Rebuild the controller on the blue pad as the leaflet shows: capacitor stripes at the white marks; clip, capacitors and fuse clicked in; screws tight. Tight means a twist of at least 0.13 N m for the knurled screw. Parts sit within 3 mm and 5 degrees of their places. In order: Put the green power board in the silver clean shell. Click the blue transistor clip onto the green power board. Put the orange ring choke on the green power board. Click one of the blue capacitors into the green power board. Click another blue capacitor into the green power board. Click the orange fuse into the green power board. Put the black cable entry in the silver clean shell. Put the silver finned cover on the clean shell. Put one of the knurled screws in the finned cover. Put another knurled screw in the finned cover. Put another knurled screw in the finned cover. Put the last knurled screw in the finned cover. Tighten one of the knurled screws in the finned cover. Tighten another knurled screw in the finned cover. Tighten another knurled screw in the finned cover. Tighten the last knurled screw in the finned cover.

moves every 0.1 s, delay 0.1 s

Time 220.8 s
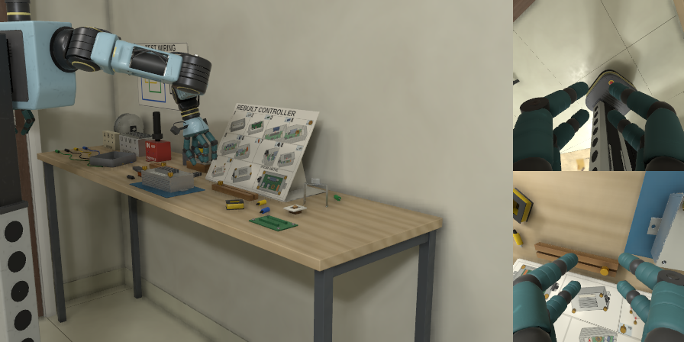C512 R457582704527596489425527560043t519470631i519530631m481530631r481470631e456512636 L286566759500600500600500509022t518519631i519481631m481481631r481519631e224503715

R517500508473450507500
R517499509473450509500
R518499509473451511500
R517500508474453512500e493494531
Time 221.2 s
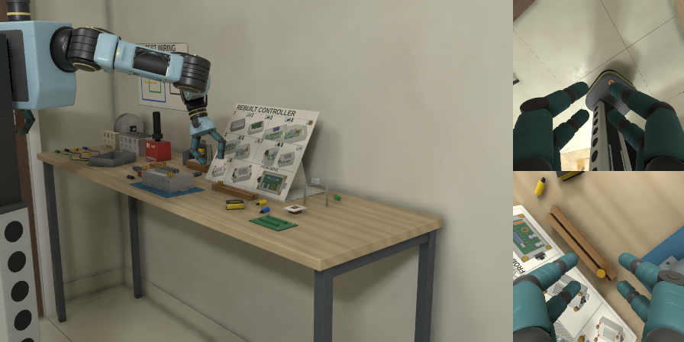C512 R463582706529593476404529499043t519470631i519530631m481530631r481470631e455512646 L286566759500600500600500509022t518519631i519481631m481481631r481519631e224503715

R516502508475457513500e491496530
R513506506480465511500
R510509504485474508500
R506510502492484504500
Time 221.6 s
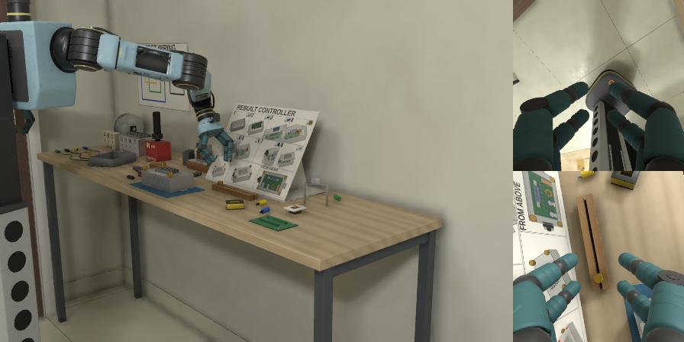C512 R468583709530588464415507447043t519470631i519530631m481530631r481470631e452511655 L286566759500600500600500509022t518519631i519481631m481481631r481519631e224503715

R503510500496492502500
hold
hold
hold
